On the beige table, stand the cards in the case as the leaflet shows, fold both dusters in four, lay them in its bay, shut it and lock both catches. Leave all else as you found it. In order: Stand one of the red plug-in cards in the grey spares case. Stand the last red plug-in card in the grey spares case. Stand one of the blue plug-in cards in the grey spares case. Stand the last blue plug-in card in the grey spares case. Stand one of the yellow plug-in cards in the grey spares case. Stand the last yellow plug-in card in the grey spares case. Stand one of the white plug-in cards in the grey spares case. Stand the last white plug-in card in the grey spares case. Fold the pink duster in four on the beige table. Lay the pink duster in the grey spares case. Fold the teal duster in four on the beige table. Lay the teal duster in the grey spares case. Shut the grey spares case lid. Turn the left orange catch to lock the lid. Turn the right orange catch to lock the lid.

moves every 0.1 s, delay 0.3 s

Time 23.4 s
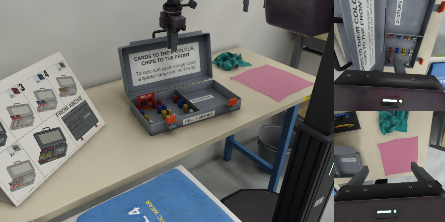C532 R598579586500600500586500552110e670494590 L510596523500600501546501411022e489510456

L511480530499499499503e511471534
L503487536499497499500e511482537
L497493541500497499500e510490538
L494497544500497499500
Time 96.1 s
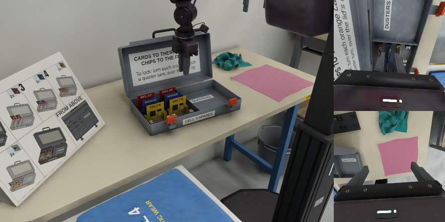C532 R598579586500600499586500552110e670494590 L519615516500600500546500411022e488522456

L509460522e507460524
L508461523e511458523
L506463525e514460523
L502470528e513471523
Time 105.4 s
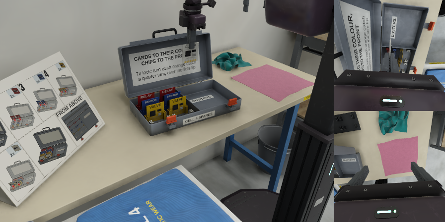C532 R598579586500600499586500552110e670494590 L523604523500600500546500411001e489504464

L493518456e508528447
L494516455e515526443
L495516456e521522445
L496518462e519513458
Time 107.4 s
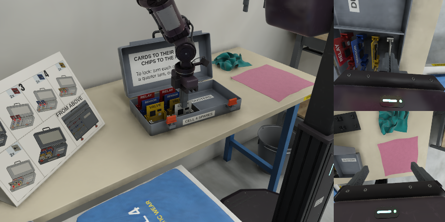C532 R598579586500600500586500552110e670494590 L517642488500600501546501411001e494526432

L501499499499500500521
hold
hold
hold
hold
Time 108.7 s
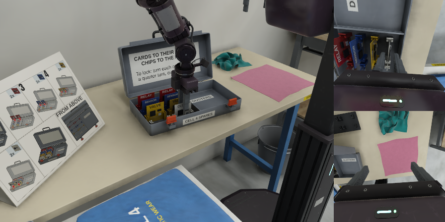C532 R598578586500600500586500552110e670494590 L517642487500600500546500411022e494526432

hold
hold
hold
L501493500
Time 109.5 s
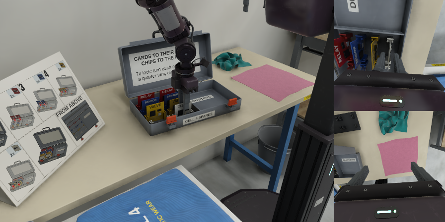C532 R598578586500600500586500552110e670494590 L517641488500600500546500411022e494526431

L499471528
L497472536
L497472538
L498470537e490498532
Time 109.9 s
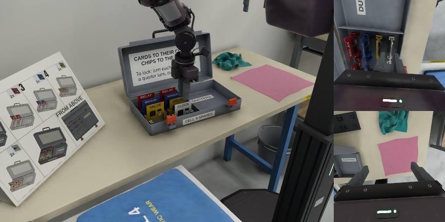C532 R598578586500600500586500552110e670494590 L517630492500600500546500411022e494525432

L498468535e491497531
L499466530e492493528
L499462527e495484524
L499458522e497477520
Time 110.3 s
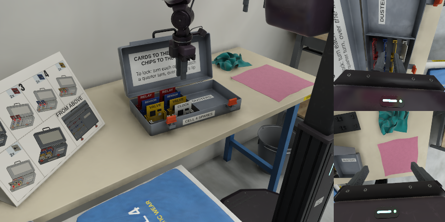C532 R598579586500600499586500552110e670494590 L515617509500600500546500411022e489523446

L498456519e500470519
L498457518e502467517
L497459519e504466517
L494467523e506467520
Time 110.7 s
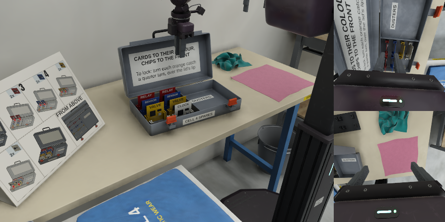C532 R598578586500600500586500552110e670494590 L514600521500600500546500411022e488514455

L490475528500498499504e508468525
L485484533499497499500e510470532
L481492537499497500506e510479538
L479497540499497500500e509490541
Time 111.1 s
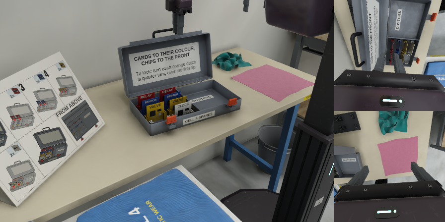C532 R598578586500600500586500552110e670494590 L511584530500600500546500411022e491499463

L479499541499496499500e510496543
L480501540499496499500e512499543
L481504536499497500504e513502542
L484511530499497500500
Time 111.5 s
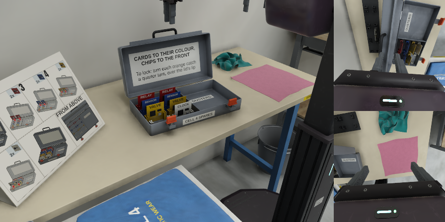C532 R598579586500600500586500552110e670494590 L502580548501600498551497414028e495493479

L487519524500497500500
L491528516
L495535508
L498542502
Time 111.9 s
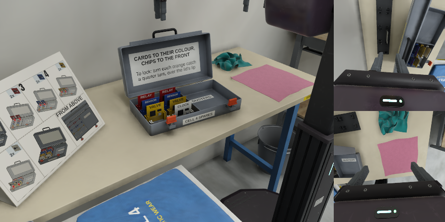C532 R598578586500600500586500552110e670494590 L494584563503600495555495417032e500496495

L500546499
L501548499
L502547499
L502545497
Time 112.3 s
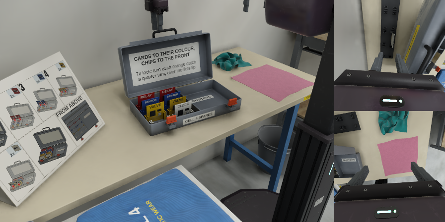C532 R598578586500600500586500552110e670494590 L491601567503600496556495417032e499506500

L502542496e502533507
L504535494e499532503
L505527491e499522501
L505521491
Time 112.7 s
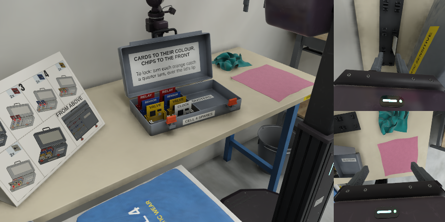C532 R598579586500600500586500552110e670494590 L492622566503600496556495417032e499518504

L505520491
L504517493
L503514495
L503511497
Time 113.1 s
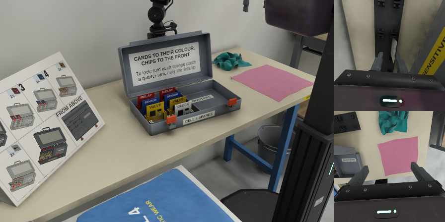C532 R598578586500600500586500552110e670494590 L494634564503600496556495417032e498526503

L502507498
L501503498
hold
hold
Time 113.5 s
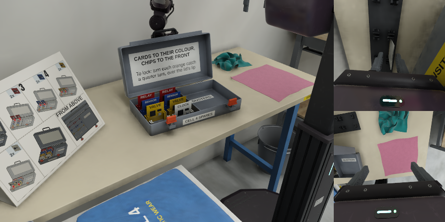C532 R598578586500600500586500552110e670494590 L495641562503600496556495417032e499529503

hold
L501499499
L501499499500500500495
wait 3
L501499499500500500495
hold
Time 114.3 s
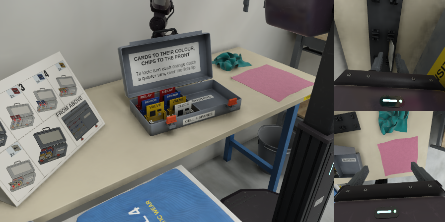C532 R598578586500600500586500552110e670494590 L495641562503600496556495417032e499529503

L501499499500500500495
hold
L501499499500500500495
hold
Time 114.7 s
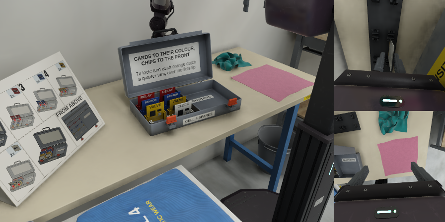C532 R598578586500600500586500552110e670494590 L495641562503600496556495417017e499529503

L501499499500500500497
hold
L500499498500500500497
hold
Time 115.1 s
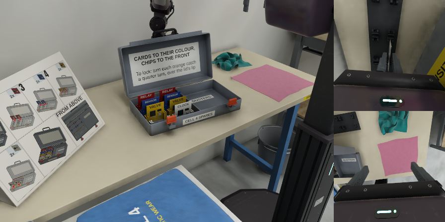C532 R598578586500600500586500552110e670494590 L495641562503600496556495417008e499529503

L501499499500500500497
hold
hold
hold
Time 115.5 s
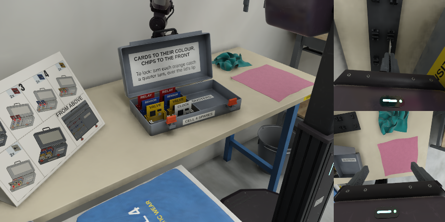C532 R598578586500600500586500552110e670494590 L495641562503600496556495417002e499529503

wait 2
L501496499
L500492499
L500488499
L500484500
L497480505
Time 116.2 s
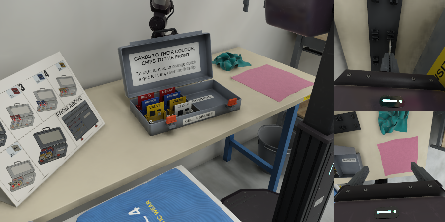C532 R598578586500600500586500552110e670494590 L495640562503600496556495417001e499528503

L495477508
L495473509
L496467508
L498459505e502478502
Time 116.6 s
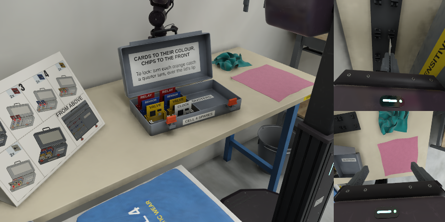C532 R598578586500600500586500552110e670494590 L493633563503600496556495417001e498524502

L499453500e500473497
L500450498
L500450498
L500450499
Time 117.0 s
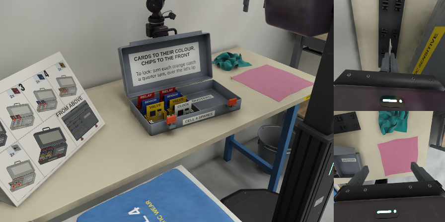C532 R598579586500600499586500552110e670494590 L492617567503600496556495417001e498514501

L500451499e508470500
L500451499e510469501
L502451498e512469500
L504457493e510472496
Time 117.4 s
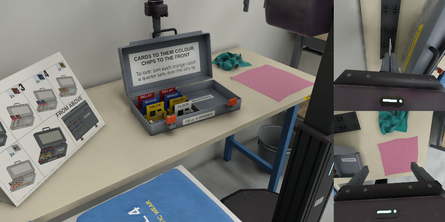C532 R598578586500600500586500552110e670494590 L491595567503600496556495417001e498502498

L507464487e508474490
L511473479500501500500e501480481
L514481471501503501500e496486473
L518490464501504501500e495487466
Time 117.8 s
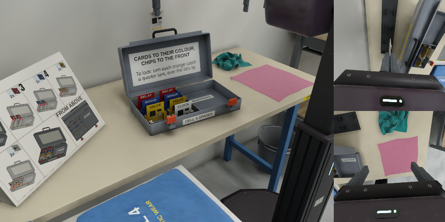C532 R598578586500600499586500552110e670494590 L492575565503600496556495417001e502489493

L521496459501504501500e494492462
L522499457501504501500e491500461
L522501457501504500500e491506462
L519506460501504500500e492510465
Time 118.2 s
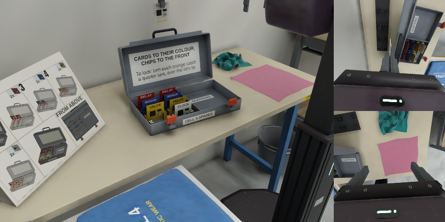C532 R598578586500600499586500552110e670494590 L499568552501600498552497415001e499483477

L515512464501503501500e492514470
L509520468e492517476
L503528473500501500500
L497536477
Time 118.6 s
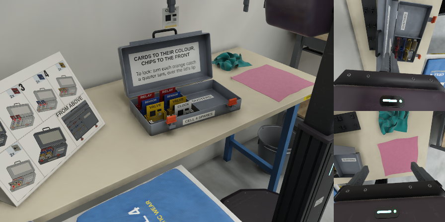C532 R598578586500600500586500552110e670494590 L507570534500600500547500412001e495488460

L493541480
L491543482
L491543482e494530490
L492541480e495536485
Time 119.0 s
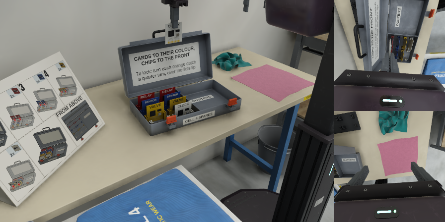C532 R598578586500600500586500552110e670494590 L507584522500600500546500411001e492498451

L492538477e498535480
L492532471e503532472
L493526465e509528466
L494519459
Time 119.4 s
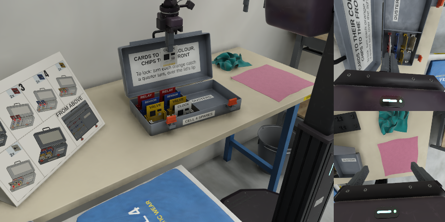C532 R598578586500600500586500552110e670494590 L503604514500600500546500411001e490513444

L494514456
L495512453e525511457
L495513454e526500463
L495516461e521495474
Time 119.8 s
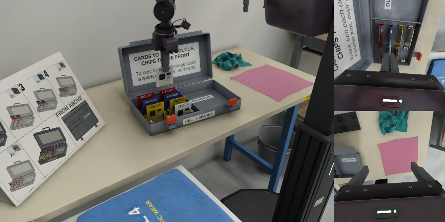C532 R598578586500600500586500552110e670494590 L499615498500600501546500411001e498525425

L497520472e514497485
L499524485e503499497
L500526495e494500507
L501522499
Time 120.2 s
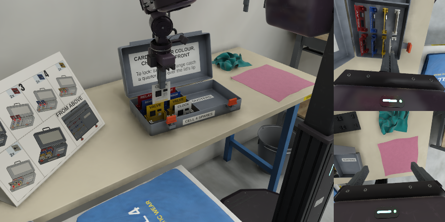C532 R598578586500600500586500552110e670494590 L497622479500600501546500411001e508525411

L502516500
L502512499
L502509499
L501508499
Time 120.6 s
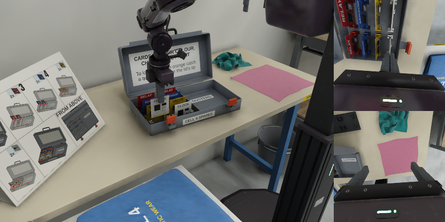C532 R598579586500600499586500552110e670494590 L496632477500600500546500411001e505524414

L501509500
L502511500
L501511500
L501509499
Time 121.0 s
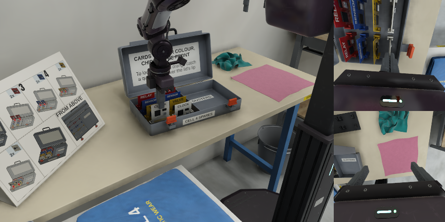C532 R598578586500600500586500552110e670494590 L496637477500600500546500411001e503524417

L502506500
L502503500
hold
hold
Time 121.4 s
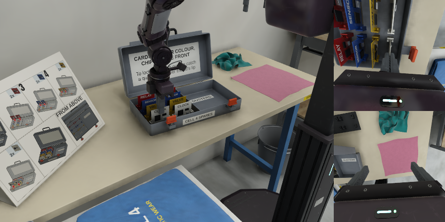C532 R598578586500600500586500552110e670494590 L496642477500600500546500411001e501524419

hold
L501500499500500500521
hold
hold
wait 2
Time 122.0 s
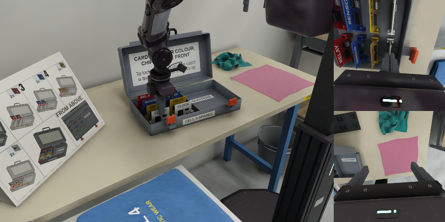C532 R598578586500600500586500552110e670494590 L496642477500600501546500411001e501524419

hold
hold
hold
hold
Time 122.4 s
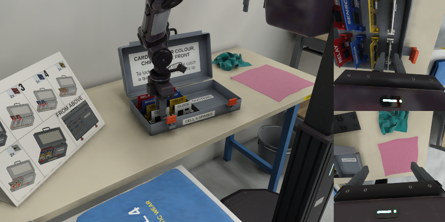C532 R598578586500600500586500552110e670494590 L496643477500600500546500411022e501525420

L501494500
L501488500
L501482500e503496495
L502478501e505496493
